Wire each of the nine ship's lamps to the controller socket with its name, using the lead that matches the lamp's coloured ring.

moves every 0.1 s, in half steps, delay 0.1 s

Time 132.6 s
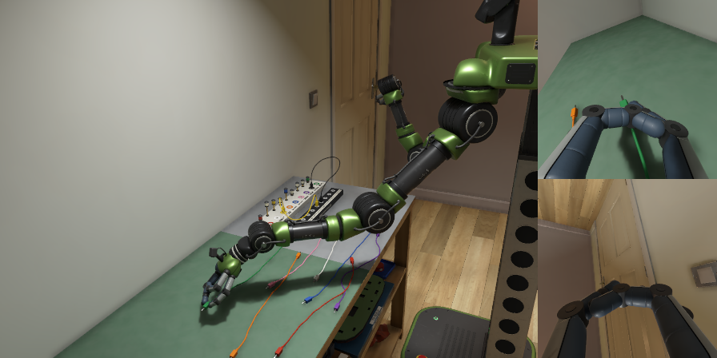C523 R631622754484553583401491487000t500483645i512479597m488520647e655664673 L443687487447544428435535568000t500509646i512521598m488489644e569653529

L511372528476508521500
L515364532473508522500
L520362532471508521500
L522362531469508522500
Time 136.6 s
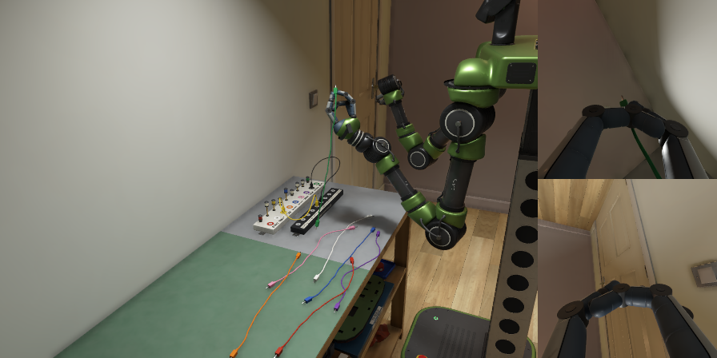C523 R631623755484554583401491487000t500483645i512479597m488520647e655664673 L555578604471409530404526488000t500509646i512521598m488489644e632681543

L535568546458484495500
L516582530458480490500
L504590520457478487500
L496594512458476486500
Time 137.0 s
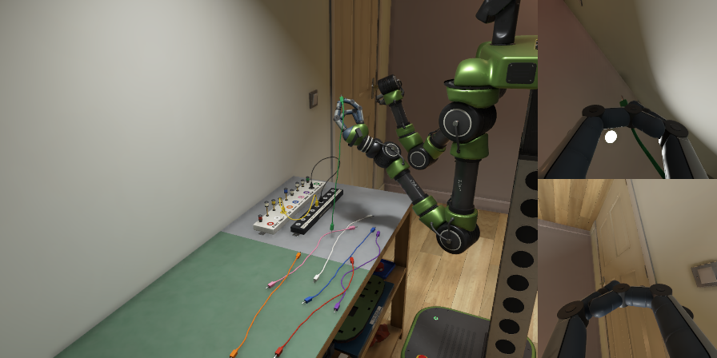C523 R631623755484554583401491487000t500483645i512479597m488520647e655664673 L557590610464419545407527474000t500509646i512521598m488489644e639680535

L494594508458476486500
L494592508458478486500
L492590512456480485500
L491588522456482485500
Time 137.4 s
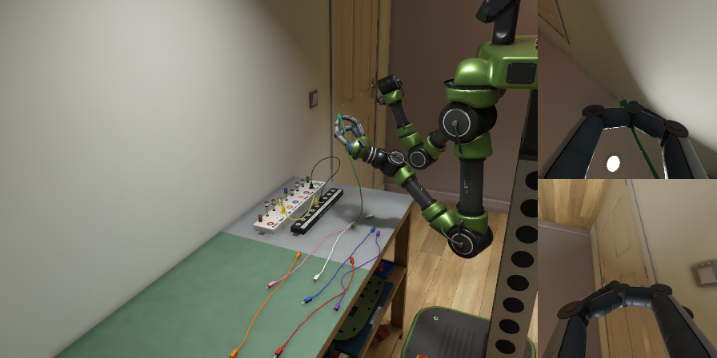C523 R631622755484554583401491487000t500483645i512479597m488520647e655664673 L556606612451435558414526456000t500509646i512521598m488489644e644679528

L493588537453484486500
L493584555452486489500
L493580572451490491500
L491572589451492491500
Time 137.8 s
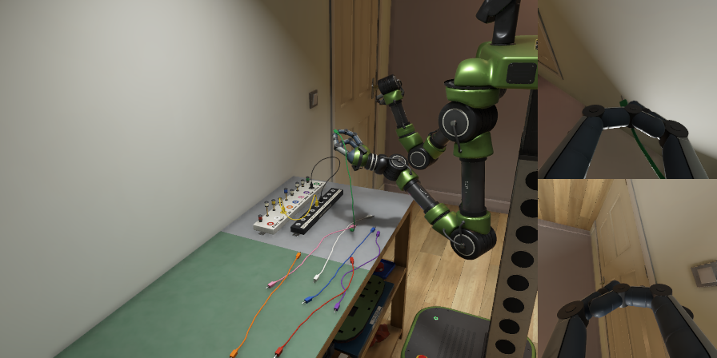C523 R631622755484554583401491487000t500483645i512479597m488520647e655664673 L554622622441458569420516442000t500509646i512521598m488489644e643680527

L491566603451494491500
L489562615450496493500
L488556614452498494500
L491538585466500496500
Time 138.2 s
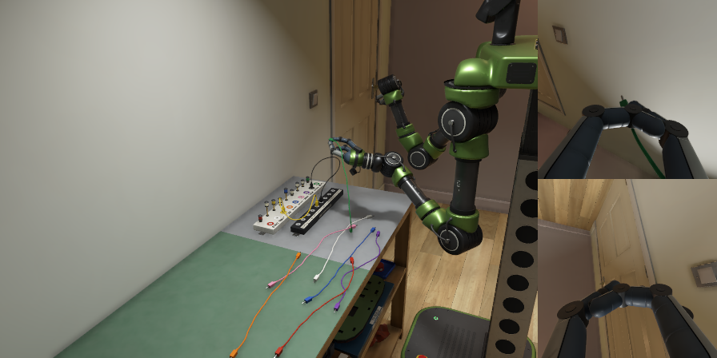C523 R631623755484554583401491487000t500483645i512479597m488520647e655664673 L551633641438481576422502437000t500509646i512521598m488489644e636681539

L496518545481500497500
hold
hold
hold
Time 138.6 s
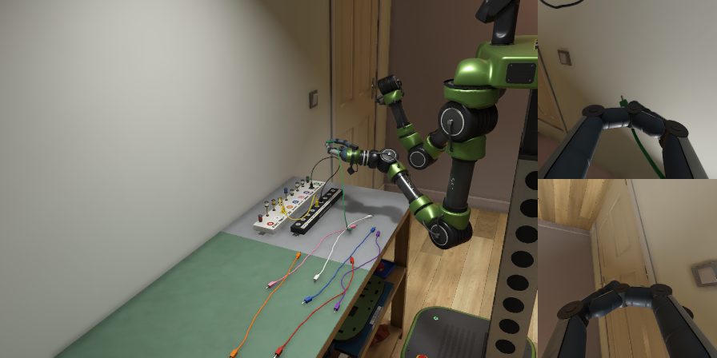C523 R631622755484553583401491487000t500483645i512479597m488520647e655664673 L551635645438485577422500437000t500509646i512521598m488489644e634681543

hold
hold
hold
L500500496
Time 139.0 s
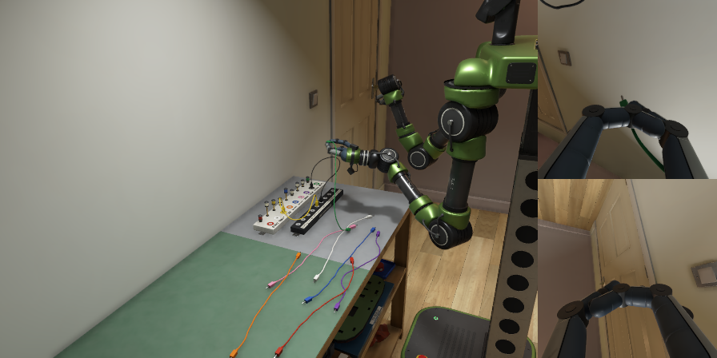C523 R631623755484554583401491487000t500483645i512479597m488520647e655664673 L551635645438485577422500437000t500509646i512521598m488489644e634681543

hold
hold
L499500497
hold
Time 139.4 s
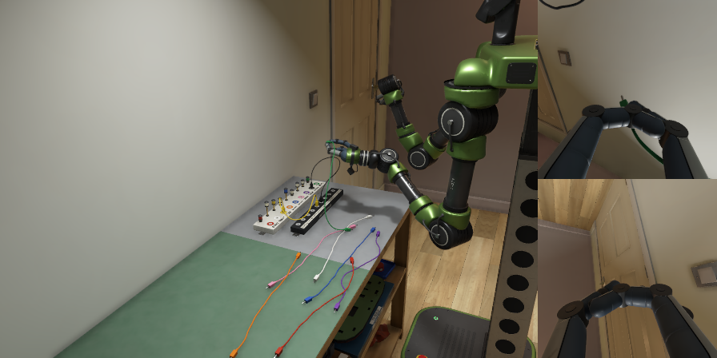C523 R631623755484554583401491487000t500483645i512479597m488520647e655664673 L551635645438485577422500437000t500509646i512521598m488489644e634681543

hold
hold
L494516539484500496500
L487532581469500496500
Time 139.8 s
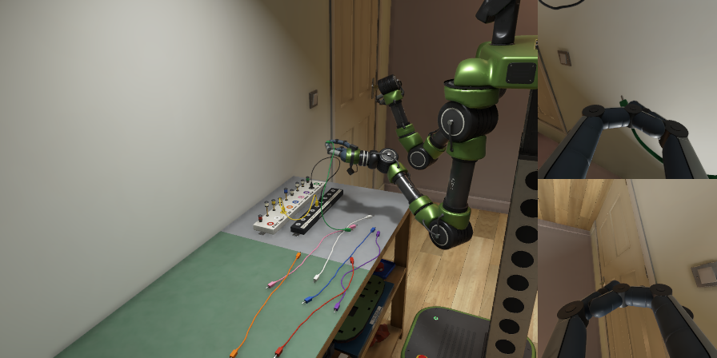C523 R631622755484553583401491487000t500483645i512479597m488520647e655664673 L550636646438487577422499437000t500509646i512521598m488489644e633681544

L481544614457500492500
L479548623451500491500
L479546623449500490500
L479544619449502490500
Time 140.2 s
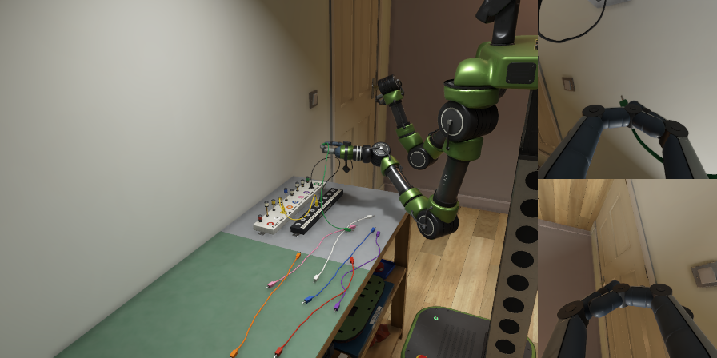C523 R631623755484554583401491487000t500483645i512479597m488520647e655664673 L547644665437509577422486439000t500509646i512521598m488489644e626678561

L480544615450504488500
L480544611453504487500
L482544607453506487500
L485544602452508485500
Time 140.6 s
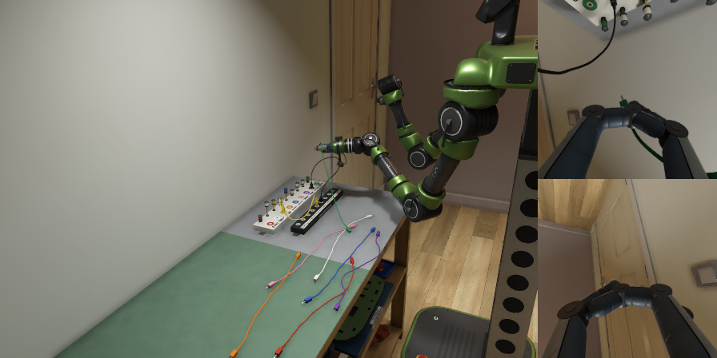C523 R631623755484554583401491487000t500483645i512479597m488520647e655664673 L543652684440534572420475445000t500509646i512521598m488489644e620671579

L487548594452510485500
L489552584452510485500
L491562567453508483500
L494572548453508483500
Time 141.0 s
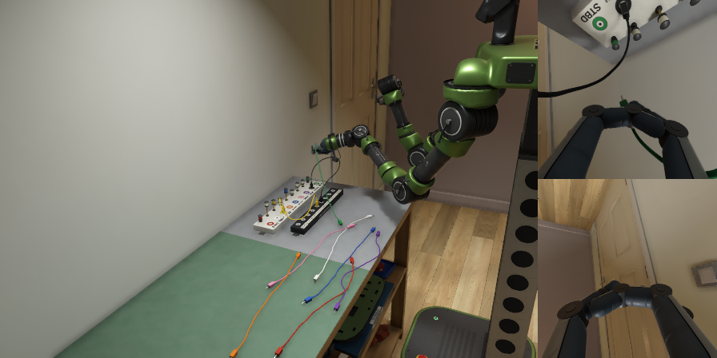C523 R631623755484554583401491487000t500483645i512479597m488520647e655664673 L541662699448558562415469457000t500509646i512521598m488489644e615660594

L497588528453506481500
L499598511456506480500
L504606493456504480500
L506604483461502480500
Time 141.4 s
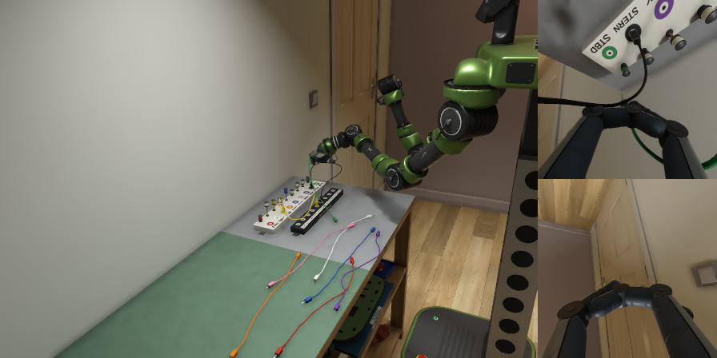C523 R631623755484554583401491487000t500483645i512479597m488520647e655664673 L541678703457577546410469468000t500509646i512521598m488489644e612653602

L510584480470500485500
L513556487481498488500
L511528492
hold
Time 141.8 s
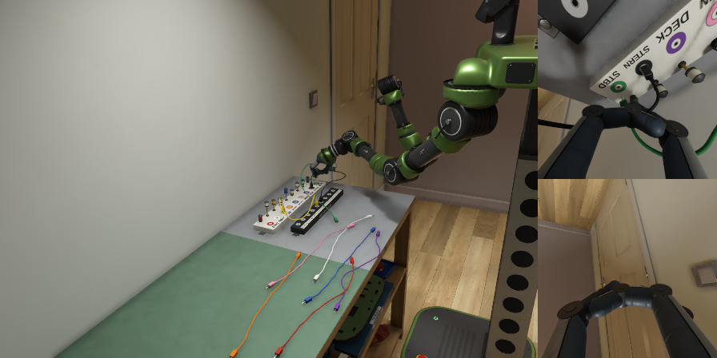C523 R631623755484554583401491487000t500483645i512479597m488520647e655664673 L543690700462586535408471472000t500509646i512521598m488489644e611650605

hold
hold
hold
hold
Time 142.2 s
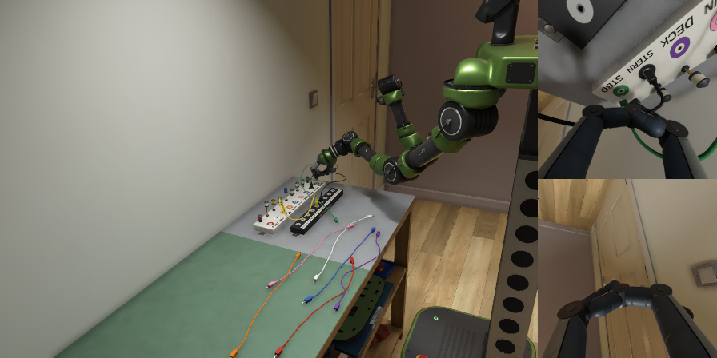C523 R631623755484554583401491487000t500483645i512479597m488520647e655664673 L543690700463586534408471472000t500509646i512521598m488489644e611650605

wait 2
L501504494501500503500
L502510492504500506500
L501514494
L500512500
L498508504
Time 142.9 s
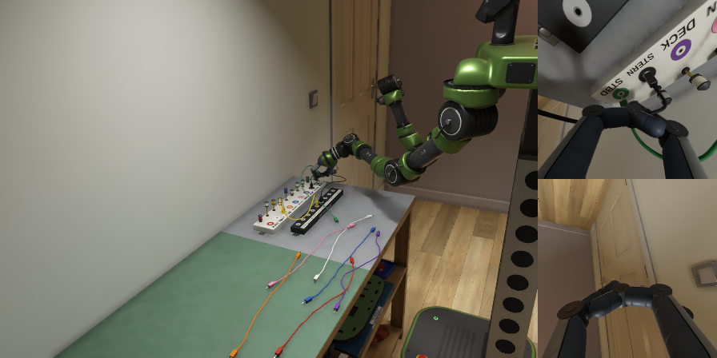C523 R631623755484554583401491487000t500483645i512479597m488520647e655664673 L543692700461585535409469472000t500509646i512521598m488489644e611651604

L497506505
L497508501
L499508497
L500512496
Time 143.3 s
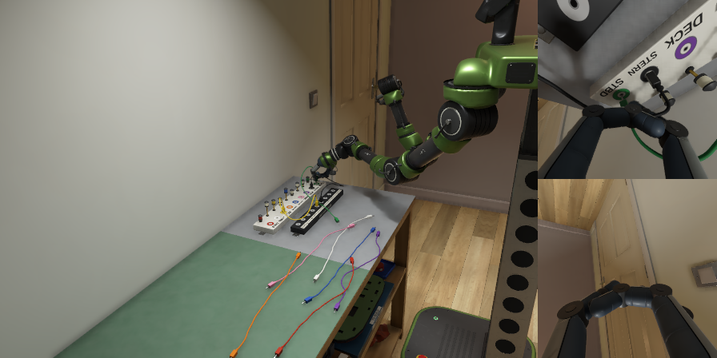C523 R631623755484554583401491487000t500483645i512479597m488520647e655664673 L542693701460585535409469472000t500509646i512521598m488489644e611650605

L501516494
L500514496
hold
hold
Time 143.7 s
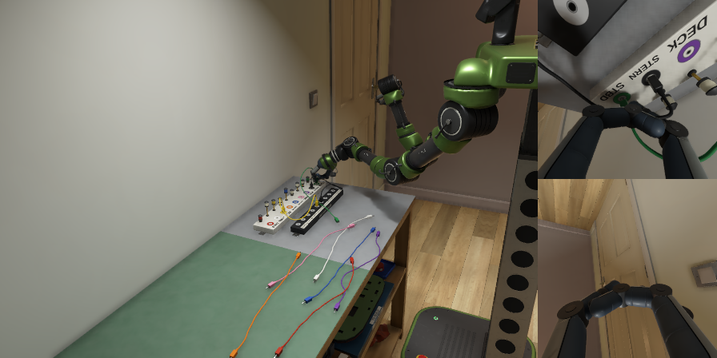C523 R631623755484554583401491487000t500483645i512479597m488520647e655664673 L542695701460585535409469472000t500509646i512521598m488489644e611650605

hold
L502508496
L502514496
L501518498
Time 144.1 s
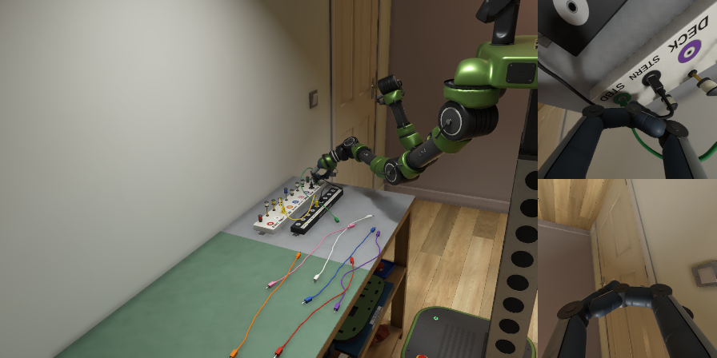C523 R631623755484554583401491487000t500483645i512479597m488520647e655664673 L543695701460585536409469472000t500509646i512521598m488490644e611650605

L500522496
L500526496
L500526496
L499522497
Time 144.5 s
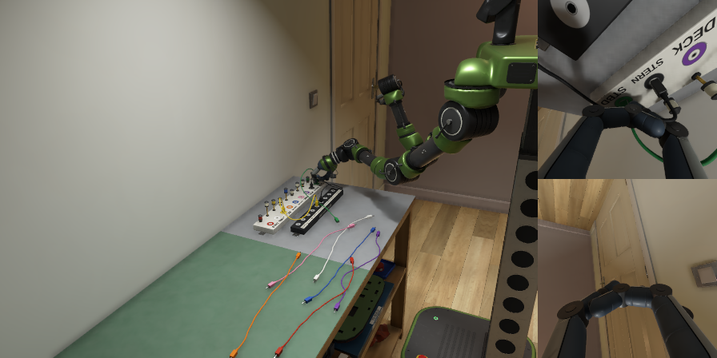C523 R632622755484553583401490487000t500483645i512479597m488520647e655664673 L543697701460584536409469472000t500509646i512521598m488490643e611650605

hold
hold
L498518495
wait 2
L498508495
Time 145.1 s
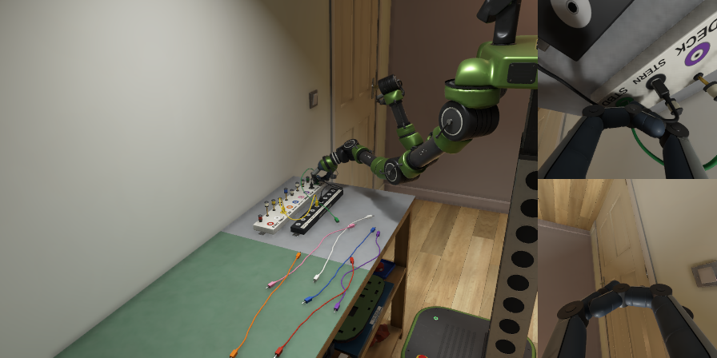C523 R632622755484553583401490487000t500483645i512479597m488520647e655664673 L543697701460584536409469472000t500510646i512521598m488491643e611650605

L498500495
L498496495
L498492495
L498492495
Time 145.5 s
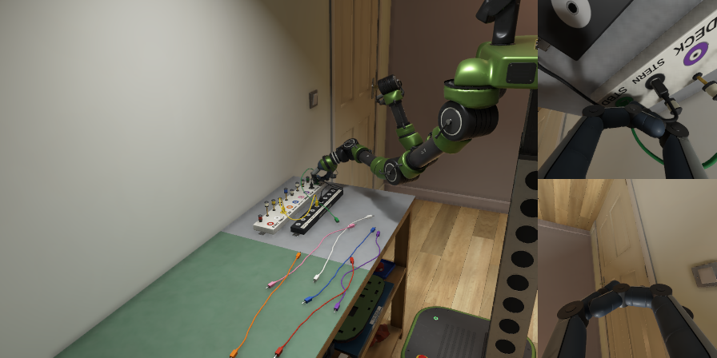C523 R631623755484554583401491487000t500483645i512479597m488520647e655664673 L543697701460585535409469472000t500510646i512521598m488490643e611650605

hold
hold
L499494497
hold
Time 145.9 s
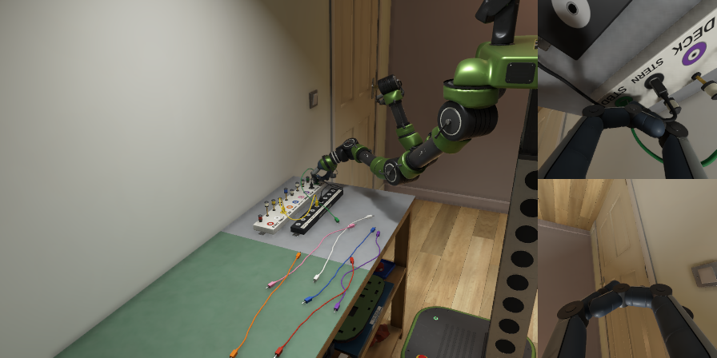C523 R631623755484554583401491487000t500483645i512479597m488520647e655664673 L543697701461585535409469472000t500509646i512521598m488490644e611650605

hold
Lt500502499m500501498
Lt500513499m500492498
Lt500510497m500492498
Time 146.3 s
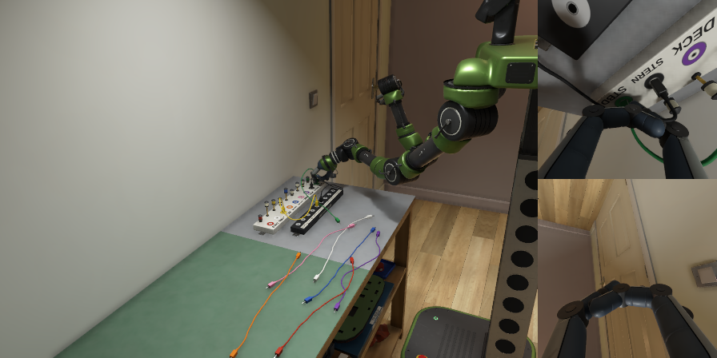C523 R631623755484554583401491487000t500483645i512479597m488520647e655664673 L542696701460585535409469472000t500516645i512521598m488486642e611650605

Lt500512499m500492498
Lt500502501m500492502
Lt500498502m500496504
Lm500501503
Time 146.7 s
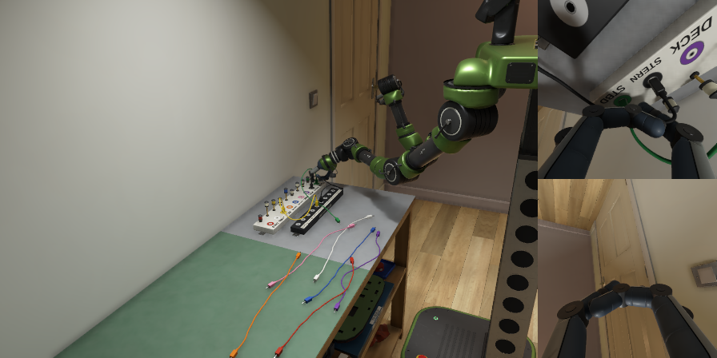C523 R631623755484554583401491487000t500483645i512479597m488520647e655664673 L542696701460585535409469472003t500520646i512521598m488478644e611650605

Lt500497500m500502503
Lm500502502
hold
hold
L508486488
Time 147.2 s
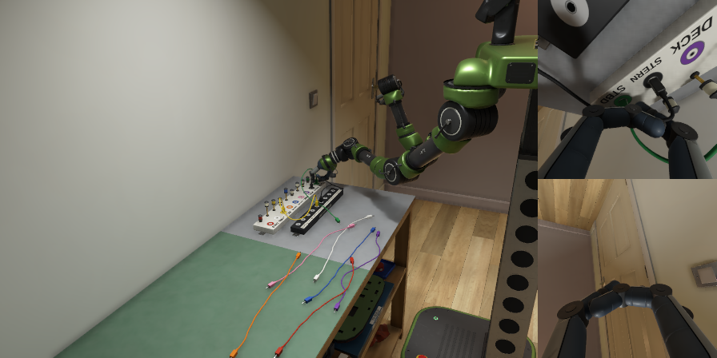C523 R631623755484554583401491487000t500483645i512479597m488520647e655664673 L542696701460585535409469472000t500518645i512521598m488480647e611650605

L517472479
L526450470
L530428468
L530404468
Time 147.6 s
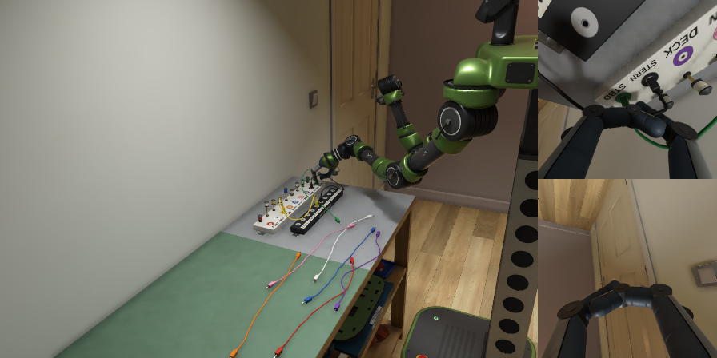C523 R631623755484554583401491487000t500483645i512479597m488520647e655664673 L546690697460585535409469472000t500518645i512521598m488480647e613655601

L528384471
L521374477
L515380483
L508414488
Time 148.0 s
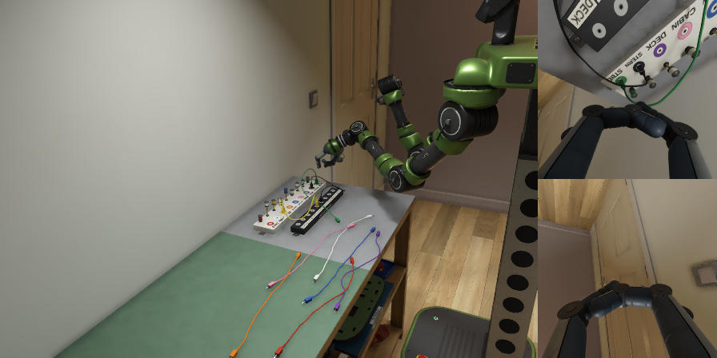C523 R631623755484554583401491487000t500483645i512479597m488520647e655664673 L549671693460585536409469472000t500518645i512521598m488480647e614655601

L504452493
hold
hold
hold
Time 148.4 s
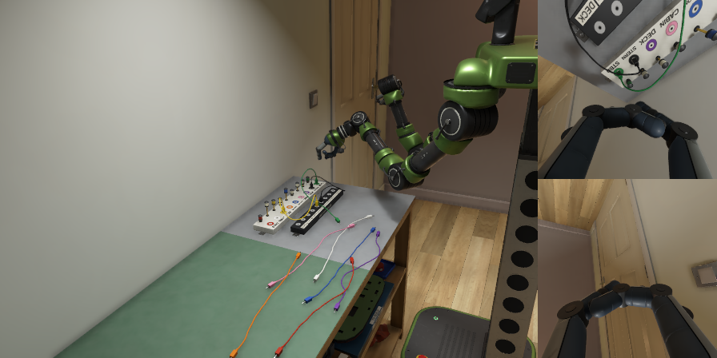C523 R631623755484554583401491487000t500483645i512479597m488520647e655664673 L550665693461585535409469472000t500518645i512521598m488480647e614654602

L501498498
R502494496 L501494498
R502482496e500482500 L501482498e498480504
R502462496e499464502 L501462498e499462502
R500444496e496446503 L502444496e498446504
R500432496e493438505 L502432496e497440505
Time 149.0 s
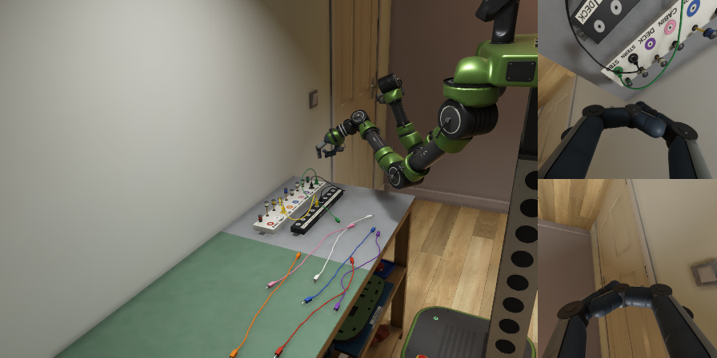C523 R631619755484554583401491487000t500483645i512479597m488520647e655659673 L550662693460585535409469472000t500518645i512521598m488480647e614650602

R500434496e495440506 L502436496e498440504
R501438498e496442504 L499438497e498442504
R501446498e500446500 L499446497e499444502
R501458498e505452494 L499458497e499448497
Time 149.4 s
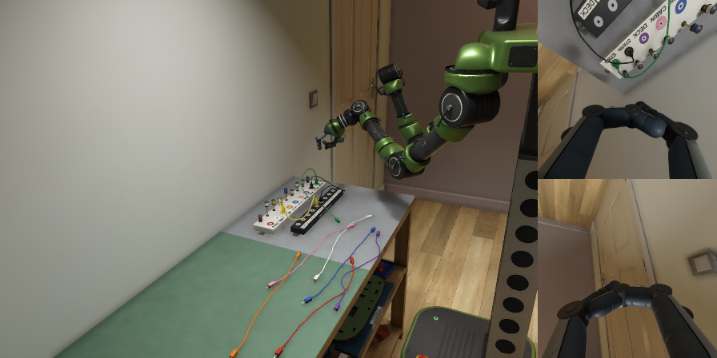C523 R631608755484554583401491487000t500483645i512479597m488520647e654650674 L550650693460585535409469472000t500518645i512521598m488480647e614640602

hold
hold
hold
hold
